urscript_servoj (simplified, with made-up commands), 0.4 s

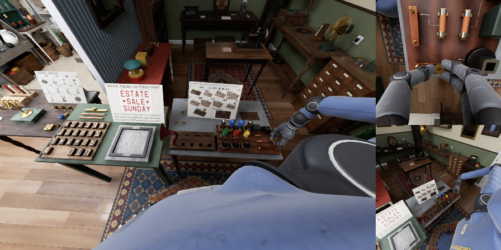R joints 78 104 -115 108 -54 -8 115, 314 -777 70, 0 0 -100, 91 -41 0, 12, tips 0 -19 176, 15 16 178, -15 16 178. Torso joints 851. Base. Head -20 54. Camera 120 -36 880, 55 -19 -81, -34 -94 -1
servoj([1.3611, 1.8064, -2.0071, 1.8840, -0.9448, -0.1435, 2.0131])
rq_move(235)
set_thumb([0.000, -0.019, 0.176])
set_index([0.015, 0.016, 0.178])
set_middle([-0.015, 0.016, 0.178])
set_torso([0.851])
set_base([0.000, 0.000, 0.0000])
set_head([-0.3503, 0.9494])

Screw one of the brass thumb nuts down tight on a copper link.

servoj([1.5301, 1.8247, -2.1285, 1.8750, -0.9959, -0.1608, 2.7937])
rq_move(255)
set_thumb([0.000, -0.012, 0.174])
set_index([0.015, 0.011, 0.176])
set_middle([-0.015, 0.010, 0.176])
set_torso([0.853])
set_base([0.000, 0.000, -0.0006])
